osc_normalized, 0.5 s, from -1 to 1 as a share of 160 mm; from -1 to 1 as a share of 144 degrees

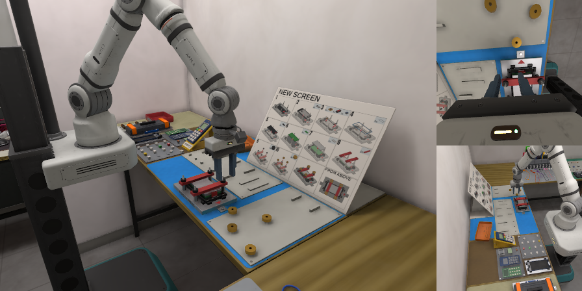R 329 -437 914, 0 0 -100, -100 -1 0, 37. Base. Camera -90 -1068 1305, 49 79 -37, 84 -54 -3

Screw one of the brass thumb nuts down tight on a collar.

[-0.136, -0.358, -0.236, -0.002, 0.000, -0.027, 0.32, 0.000, 0.000, 0.000]
